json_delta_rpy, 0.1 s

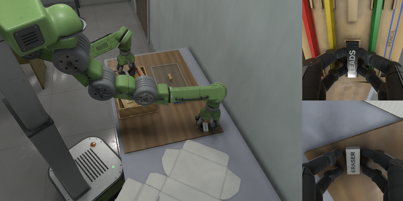R 504 -545 23, 0 0 -100, -69 73 0, 33, tips 18 -25 147, 18 24 147, -18 25 146, -18 -25 146. L 422 -30 102, 1 3 -100, -93 38 0, 14, tips 19 14 146, 18 -16 146, -18 -16 146, -18 15 146. Base. Camera -159 -833 964, 46 48 -74, 72 -69 0

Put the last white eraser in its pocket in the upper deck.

{"right": {"grip": 0.20, "thumb": {"thumb_x": 0.0, "thumb_y": 3.0, "thumb_z": 0.0}, "index": {"index_x": 0.0, "index_y": -3.1, "index_z": 0.0}, "middle": {"middle_x": 0.0, "middle_y": -2.6, "middle_z": 0.0}, "ring": {"ring_x": 0.0, "ring_y": 2.6, "ring_z": 0.0}}, "left": {"grip": 0.00, "thumb": {"thumb_x": 0.0, "thumb_y": 3.6, "thumb_z": 1.6}, "index": {"index_x": 0.0, "index_y": -5.8, "index_z": 2.4}, "middle": {"middle_x": 0.0, "middle_y": -5.4, "middle_z": 2.3}, "ring": {"ring_x": 0.0, "ring_y": 5.3, "ring_z": 2.4}}}
